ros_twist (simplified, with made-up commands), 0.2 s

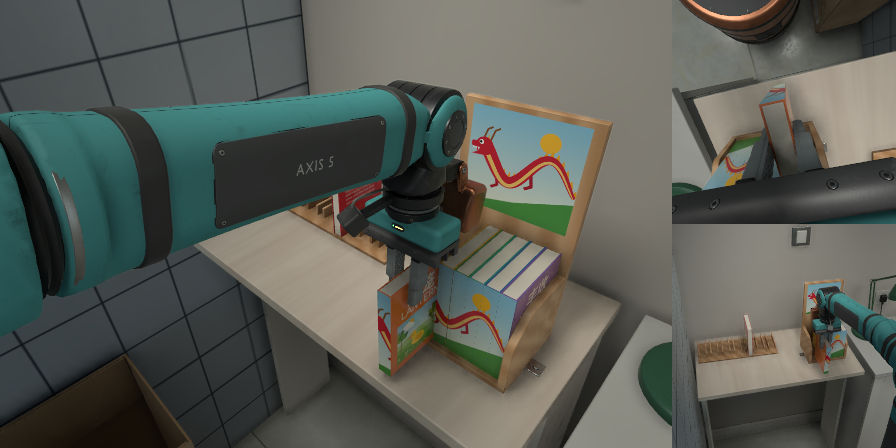R 395 -416 942, -5 5 -100, 83 56 -1, 22. Base. Camera -32 -271 1350, 82 -11 -55, -18 -98 -6

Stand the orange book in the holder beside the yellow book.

twist: {linear: {x: 0.063, y: -0.092, z: -0.006}, angular: {x: 0.00, y: 0.00, z: 0.00}}
gripper: {position: 0.000}
cmd_vel: {linear: {x: 0.000, y: 0.000}, angular: {z: 0.00}}
